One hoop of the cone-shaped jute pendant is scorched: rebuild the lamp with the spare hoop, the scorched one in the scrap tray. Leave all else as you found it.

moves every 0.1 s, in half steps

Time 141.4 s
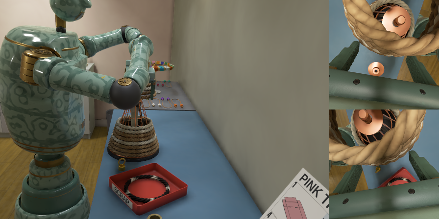C518 R477584531497596526599500512090e472558449 L472583567504596474401501487090e448528650

R478574526 L483574496
R488580519 L491578491
R494574517 L495572486
R493562515506498499500 L496562484
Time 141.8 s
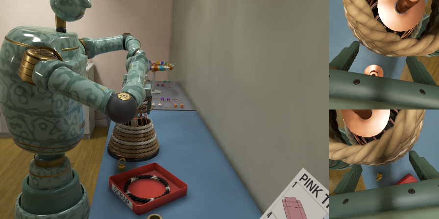C518 R473603533496596527599501511090e469569449 L469602569503596474401500488090e449538652

R495546515 L496546484
R495534515 L496534484
R496526517 L497524486
R494522517 L497520486
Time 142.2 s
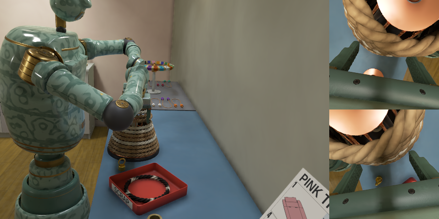C518 R473612533496596526599501511090e467574448 L469611569503597474401500488090e449544652

R494518517 L495518486
R494514517 L495514486
R494508517 L497506486
hold
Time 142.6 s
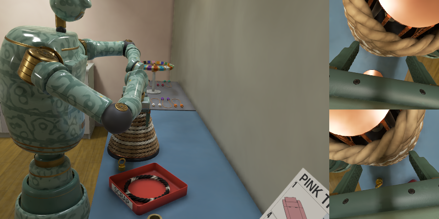C518 R472615533496596526599501511090e466576448 L468615570503597474401500488090e449546652

hold
R499498508 L497496492
R498498500506498499518 L498496498492500499518
R500498496 L496498502
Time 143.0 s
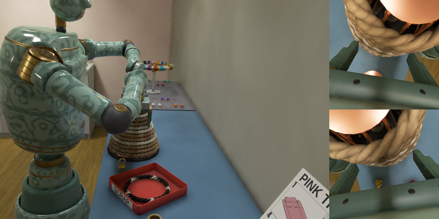C518 R472615533496596528599500512108e466576448 L468614570504596472401500488107e448547653

R501498490504500500505 L497498508496500500517
R502494476 L494494525
R504490459500498500497 L494490543500498500497
R502492443498492500500 L492492559502492500500
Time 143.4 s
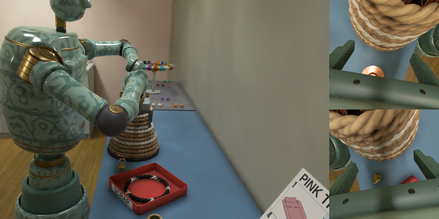C518 R473614526496596529599500513107e463575442 L467613577504596471401500487107e443547658

R498498436496480498485 L493498571504482502488
R486518443490456497500 L495518571510456503500
R476538456483430494483 L497538567517430506485e474500517
R472552461481414490500 L497552567517412510500e487504507
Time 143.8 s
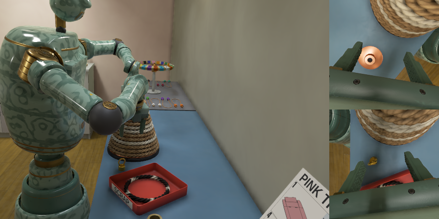C518 R470620515490598518586499552075e461571434 L466619592510598482414499448080e432547665

R472556459481406486482 L495558569517404514486
R472556459482404484500 L493558569516404517500
R474552462486408483493 L491554567512408519494
R481540474492428485500 L491540551508428515500
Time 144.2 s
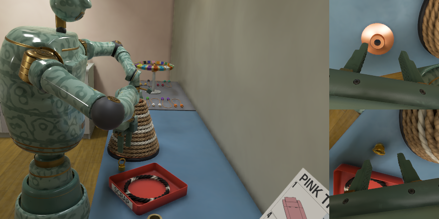C518 R464632506496600501532500595050e462567434 L464631607503600498468499405060e430549666

R486526483497452488500 L493528533505450510500
R493512491497476494500 L497512514503474506500
R498504496
R500500500500500500500 L500500500
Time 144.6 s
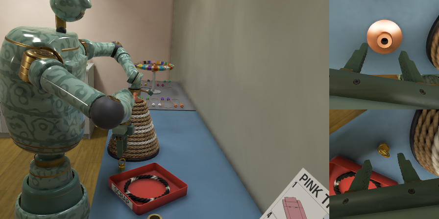C518 R463635504500600499516501599050e462567434 L464634610500600500485500401060e429550666

hold
R498500500500500500500
R498514500500494500500 L498512498
R498532500502490500500 L498528498
R498550500502492500500 L500546498500500498500
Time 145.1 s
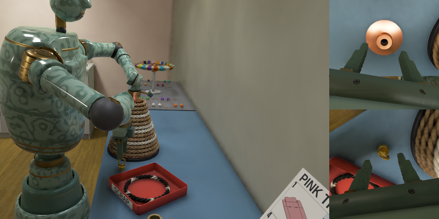C518 R462638505500600500512500599050e461568434 L464637610500600500484500401060e430552666

R498562498500494500500 L500556498
R498554500 L498548500
R500538500500498500460 L498532500500500500460
R500518500500500500460 L500514500500500500460
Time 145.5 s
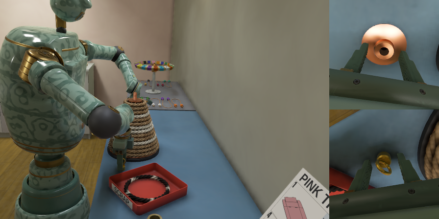C518 R462649504499600500509500600050e460574435 L464647610500600500485500401059e432557664

R500504500502500498460 L500502500500500500460
R500500500502500498490 L500502500500500500490
R500500500500500500490 L498502500500500500490
R500500500500500500490 L498502500500500500490
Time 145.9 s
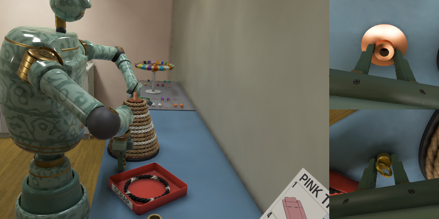C518 R462650504500600501509499600028e459575435 L464648610500600500485500401039e433557664

Le504494498
hold
hold
hold
hold
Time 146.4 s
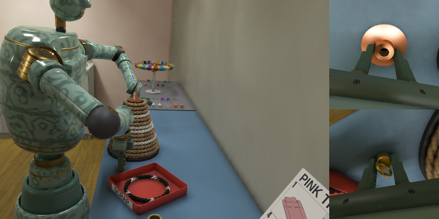C518 R462650504500600501509499600028e459575435 L464648610500600500485500401039e433556664

R498482500 L500482500
R498460500 L500458500
R500432500500494500500 L500426496
R502410498498484500500 L499404490
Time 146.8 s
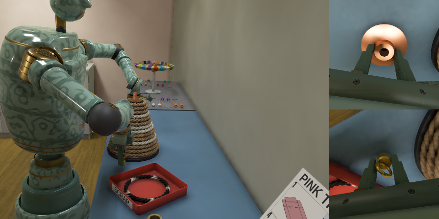C518 R462642504500600501507499600028e460570433 L464639609500600500485500401039e431552665

R503400494498462500500 L500396480
R505402491498440500500 L501398472
R509412489498420500500 L504400461
R511424489498406500500 L503402451
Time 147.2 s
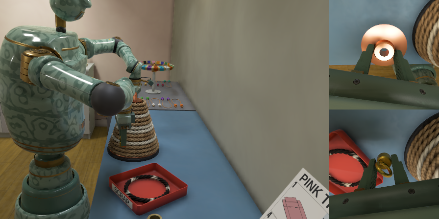C518 R464621503500600500464500593028e463554431 L464616603501600500485500401039e432543665

R513432489498400500500 L505406445
R513438489498400502500 L504408443e541432464
R513438489498400502500 L504408441
R513438489500400500500 L504408441
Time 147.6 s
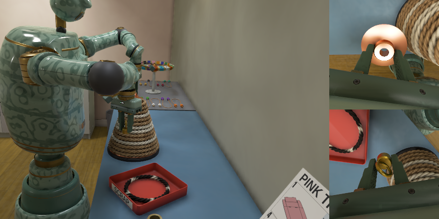C518 R467606500499600500409499542028e462540429 L466596591500600500485500401039e440528657

R511440489500400500500 L504410443
R511440489498400500500 L505416445
R513438489498400500500 L504434457
R513438489500400500500 L501456472
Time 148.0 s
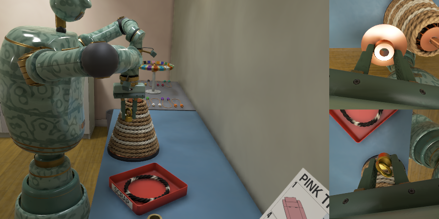C518 R470593498500600500405499468028e458528427 L467578579500600500485500401039e444515647

R513440489500398500500e478452496 L501478486
R511440489498398500500
R513438489498400500500
R513440489498400500500
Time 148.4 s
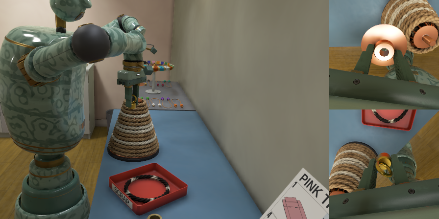C518 R473579495500600500455500411028e453519426 L467575578500600500485500401039e445513646

R511442489498402500500 L498498500
R511444491498408500500
R509456493500426500500
R506470495500450500500
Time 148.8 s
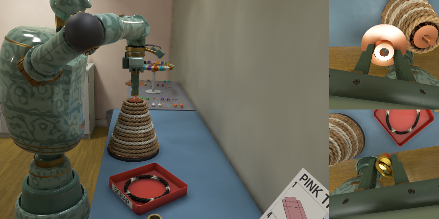C518 R476568493500600500521500402028e449513426 L467575578500600500485500401039e445513646

R502484496498474500500
hold
R500500500500500498500
hold
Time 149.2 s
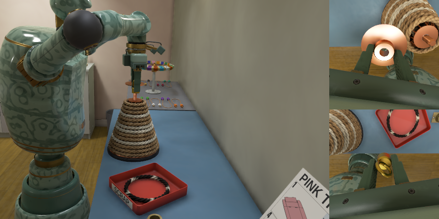C518 R476566493500600499532499405028e449512426 L467575578500600500485500401039e445513646

hold
R498498500 L501500488
L503500472
L503498451
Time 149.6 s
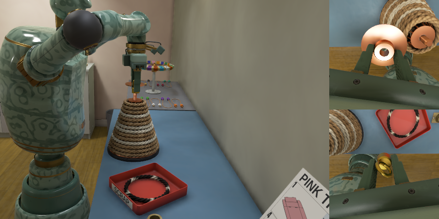C518 R476566493500600499531499405028e449512426 L468575575500600500485500401039e447512643

L503498433
L506500423
L506500423
L506500435
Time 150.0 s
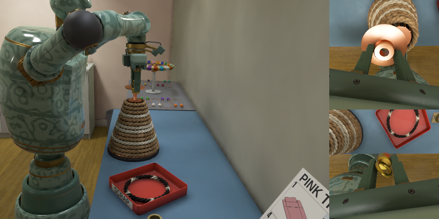C518 R476566493500600499531499405028e449512426 L469575559500600501485501401039e455509628

L503500451
L501506470
L501514488
L500518498
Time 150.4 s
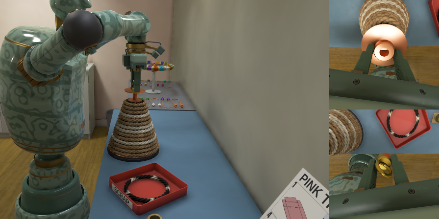C518 R476566493500600500531499405028e449512426 L470577552500600500485500401039e458509621

L498520500
L498528500
L500538500
L500534500
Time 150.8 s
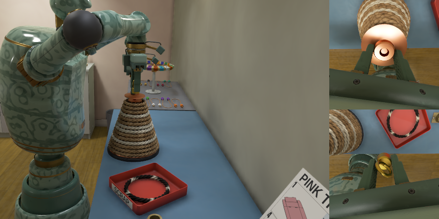C518 R476566493500600500531499405028e449512426 L470584552500600500485500401039e460513621

L498524500
L498512500
hold
hold
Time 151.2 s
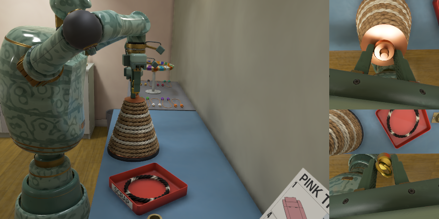C518 R476566493500600500531499405028e449512426 L470587552501600500485500401039e461514621

hold
L500498500
hold
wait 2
L498500500500500500519
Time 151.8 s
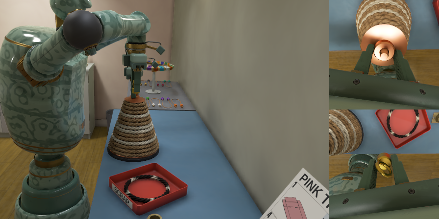C518 R476566493500600500531499405028e449512426 L470587552500600500485500401039e461514621

hold
hold
hold
hold
L498486500
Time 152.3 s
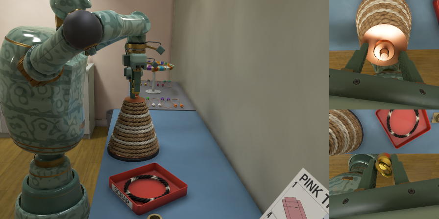C518 R476566493500600500531499405028e449512426 L470587552500600500485500401058e461514621

L498468500
R497498514500496500500 L500442504
R495498533500492500500 L499420508
R494496559500486500500 L496422524
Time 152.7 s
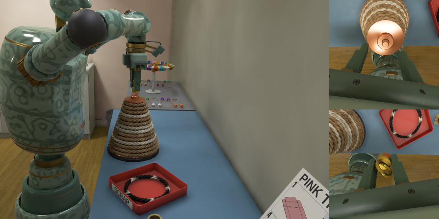C518 R476566498500600499535499406028e451511429 L470573553501600500485500401058e457507622

R490496583500480500500 L494438545
R490496598500476500500 L493464573
R490494601502476500500 L491484593
R488494604502476500500 L490496601
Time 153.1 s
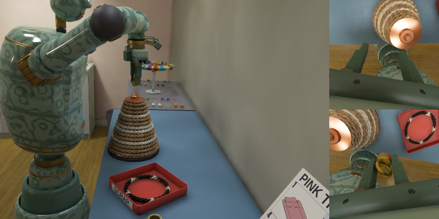C518 R474565519500600499551499414028e460508446 L468566570501600499485499401058e447505636

R488496604500476500500 L490500605
R488496604500474500500 L490500605
R488494602502474500500 L490500605
R491498589502478500500 L490500603
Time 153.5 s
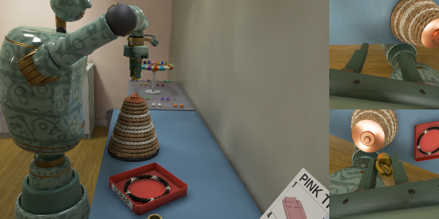C518 R471564542500600499567499426028e466506468 L466566593501600499484499401058e434512655

R491504575502482500500 L490500601
R495514551502488500500 L492500583
R498524524 L494502559
R500520504502498500500 L497500530
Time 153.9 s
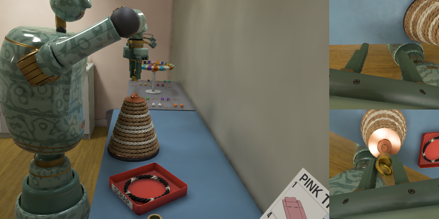C518 R470568551500600500572500431028e467508479 L465566609500600499484499401058e421521665

R500508498 L499500510
hold
L498500500502500500500
hold
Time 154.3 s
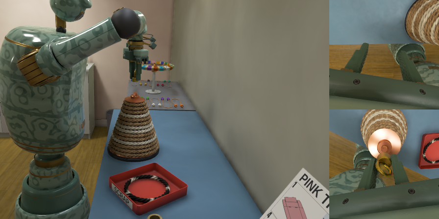C518 R470569551500600500572500431028e468508479 L464566610500600500484500401058e420521666

R500506500
R500516500
R498530498498500500500
R498542498
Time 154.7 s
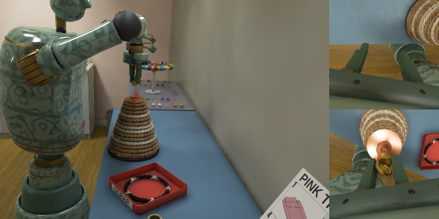C518 R470574551500600499572500431028e469510479 L464566610500600500484500401058e420521666

R500542500
R500534500
R500524498
R500516498
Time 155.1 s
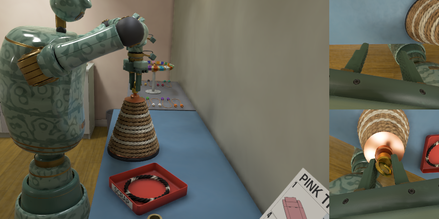C518 R470581551500600499572499431028e471515480 L464566610500600500484500401058e420521666

R500510500
R498510500
R498506500
hold
hold
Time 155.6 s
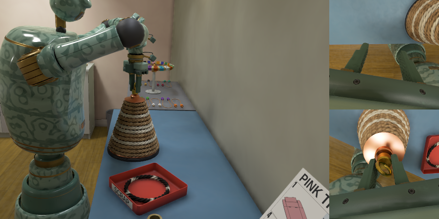C518 R470582551500600499572500431028e471515480 L464566610500600500484500401058e420521666

R498504500500516500500
R498502500500534500500
R498502500500550500500
R498502500500568500500
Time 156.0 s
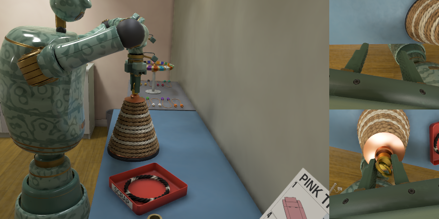C518 R470582551500600499554500416028e471516480 L464566610500600500484500401058e420521666

R498502500500586500500
R498502500500598500500
R498502500502604500500
R498502500502606500500
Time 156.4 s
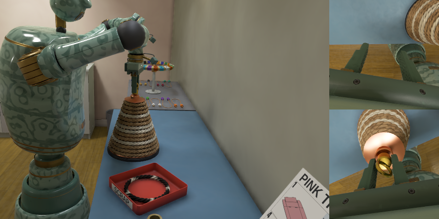C518 R470582551499600499476499403028e472517479 L464566610500600500484500401058e420521666

R498502500500604500500
R498502500502604500500
R498502500502606500500
R498502502502606500500
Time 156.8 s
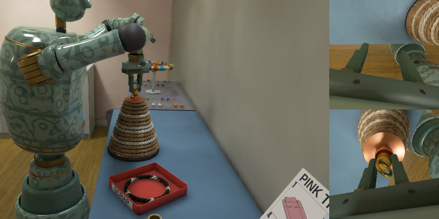C518 R470582551499600500414499449028e472519479 L464566610500600500484500401058e420521666

R498502502502606500500
R498502502502604500500
R498502502502604498500
R498502500502606498500
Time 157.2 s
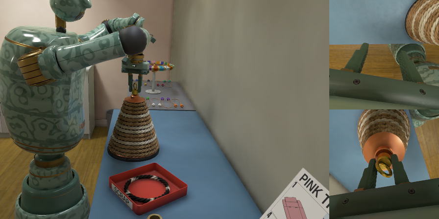C518 R470582551499600500404499527028e473521479 L464566610500600500484500401058e420521666

R500502500502606500500
R500502502500604500500
R500502502500604500500e506520499
R500502500502604500500
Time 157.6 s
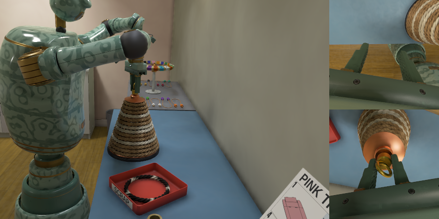C518 R470582551500600500443499582028e474524479 L464566610500600500484500401058e420521666

R500502500502606500500
R500502502502606500500
R500502502502606500500
R500502502502606500500
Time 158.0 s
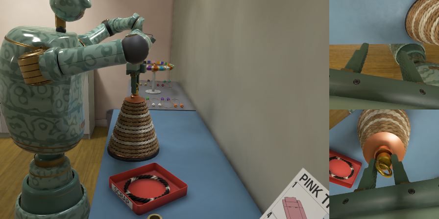C518 R470583551500600500529500596028e475527479 L464566610500600500484500401058e420521666

R500502502502606500500
R500502500502604500500
R500502500502606500500e506530501
R500502502502606500500
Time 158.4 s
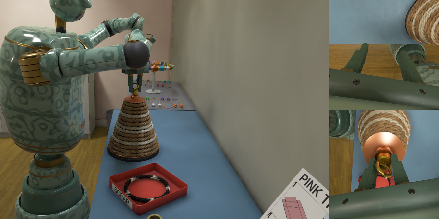C518 R470583551500600499589500545028e476532479 L464566610500600500484500401058e420521666

R500502502502604498500
R500500502502602498500
R500500500504594498500
R500500500504580498500
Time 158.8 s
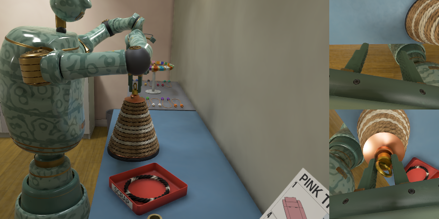C518 R470583551500600500597500474028e477537480 L464566610500600500484500401058e420521666

R500500500502548500500
hold
hold
R500502500500500500514
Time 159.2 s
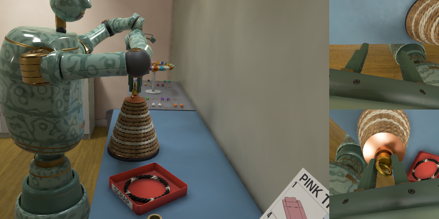C518 R470583551500600500592500461028e477538480 L464566610500600500484500401058e420521666

hold
hold
R498498500
R498498500500494498500
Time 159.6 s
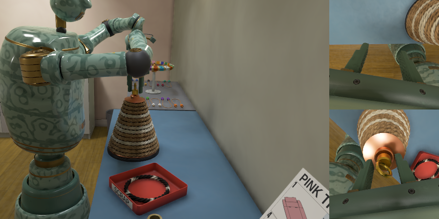C518 R470583551500600500592500462042e477539480 L464566610500600500484500401058e420521666

R498498500500468498500
R500500500500438500500
R500500500498416500500
R500498500498404500500
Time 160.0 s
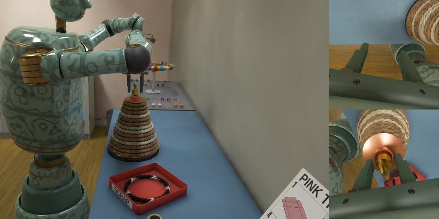C518 R471583551501600499599499512042e477535480 L464566610500600500484500401058e420521666

R498498500500400500500
R498500498500400500500
R498500498498400500500
R500498500500398500500
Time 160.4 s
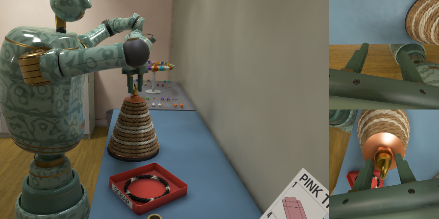C518 R470583551500600500562500578042e476530479 L464566610500600500484500401058e420521666

R500498500500398500500
R500498500500400500500e498490496
R498500500500400500500
R498500500498398500500
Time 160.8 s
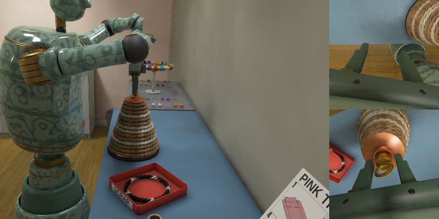C518 R470583551500600501489499599042e475527479 L464566610500600500484500401058e420521666

R500498500498400498500
R498498500500400500500
R498498498500398500500
R500498498500400500500
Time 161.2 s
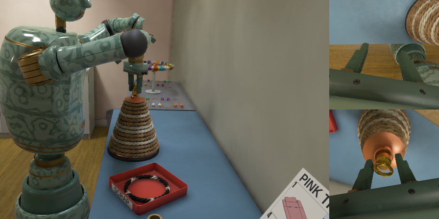C518 R470583551500600500423500564042e474523479 L464566610500600500484500401058e420521666

R500500500500400500500
R498500500500398500500
R498500498498398500500
R500498498498400500500
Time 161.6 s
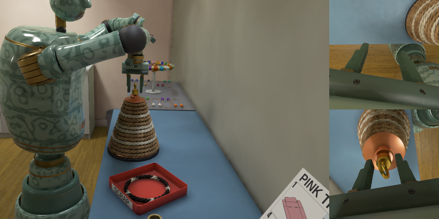C518 R470583551499600500400499491042e473520479 L464566610500600500484500401058e420521666

R500498500500400500500
R498500500500400500500
R498498500500410500500
R498498500500424500500
